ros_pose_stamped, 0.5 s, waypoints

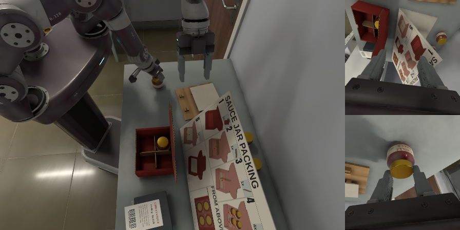R 313 212 65, 14 39 -91, -94 34 0, 43. L 514 51 315, 19 -37 -91, 88 47 0, 66. Base. Camera 572 -323 734, -16 46 -87, 94 33 1
right_pose: {position: {x: 0.3134, y: 0.2118, z: 0.0648}, orientation: {x: -0.561, y: 0.800, z: 0.123, w: 0.174}}
right_gripper: {position: 0.0426}
left_pose: {position: {x: 0.5140, y: 0.0511, z: 0.3148}, orientation: {x: 0.505, y: 0.837, z: -0.111, w: 0.180}}
left_gripper: {position: 0.0660}
base: {forward: 0.0000, left: 0.0000, turn_left: 0.000}

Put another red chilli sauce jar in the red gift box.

right_pose: {position: {x: 0.3156, y: 0.2042, z: 0.0849}, orientation: {x: -0.548, y: 0.810, z: 0.118, w: 0.173}}
right_gripper: {position: 0.0327}
left_pose: {position: {x: 0.5141, y: 0.0514, z: 0.3148}, orientation: {x: 0.505, y: 0.837, z: -0.111, w: 0.180}}
